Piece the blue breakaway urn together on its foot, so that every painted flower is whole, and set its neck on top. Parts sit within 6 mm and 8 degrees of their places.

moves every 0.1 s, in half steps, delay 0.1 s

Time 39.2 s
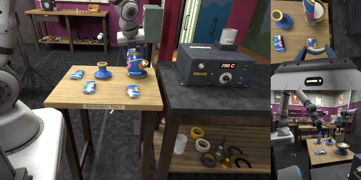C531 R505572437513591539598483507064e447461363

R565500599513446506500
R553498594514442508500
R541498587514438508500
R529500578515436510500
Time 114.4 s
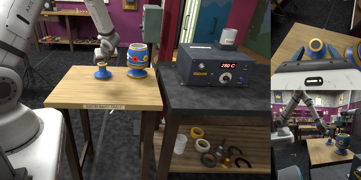C531 R458595475470571564590500543082e450477391

hold
hold
R496510509
R490522519
R486532527
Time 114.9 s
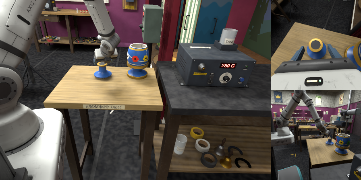C531 R458597476470571564590500543082e451478392

R487534529
R490526522
R493518516
R495508507
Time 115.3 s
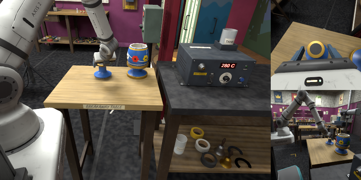C531 R455603481470571564590500543082e451483398

hold
hold
R500498500500500500495
hold
R500500500500500500495
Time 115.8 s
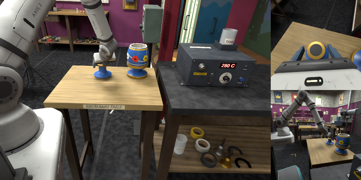C531 R455604481470571564590500543082e451484399

R502500499500500500495
hold
R500500500500500500495
R500500500500500500495
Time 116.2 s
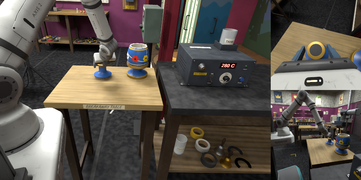C531 R455604481470571564590500543072e451484399

hold
R500498500500500500495
hold
R500500500500500500495
